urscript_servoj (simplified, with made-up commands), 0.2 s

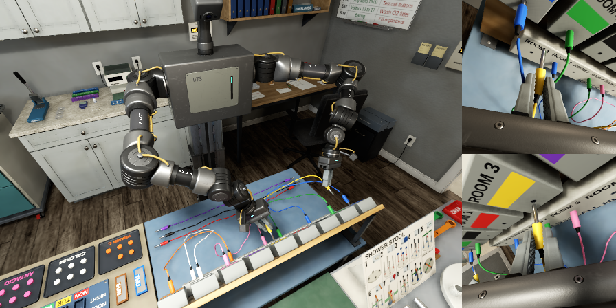R joints 78 13 -105 87 -34 -17 -7, 582 45 218, 30 51 -81, -22 -79 -58, 13. L joints 85 69 -112 115 -36 -19 -37, 503 377 240, 43 -24 -87, 22 -91 36, 13. Torso joints 929. Base. Camera 952 -232 944, -72 27 -64, 36 93 -1
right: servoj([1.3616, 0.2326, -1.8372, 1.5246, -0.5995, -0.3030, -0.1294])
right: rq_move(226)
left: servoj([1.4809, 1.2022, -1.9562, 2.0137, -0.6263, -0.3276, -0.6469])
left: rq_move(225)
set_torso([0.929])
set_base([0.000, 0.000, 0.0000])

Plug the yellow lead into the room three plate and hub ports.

right: servoj([1.3621, 0.2472, -1.8374, 1.5434, -0.5954, -0.3100, -0.1307])
right: rq_move(254)
left: servoj([1.4907, 1.2020, -1.9553, 2.0484, -0.6563, -0.3191, -0.6085])
left: rq_move(255)
set_base([0.000, 0.000, -0.0001])
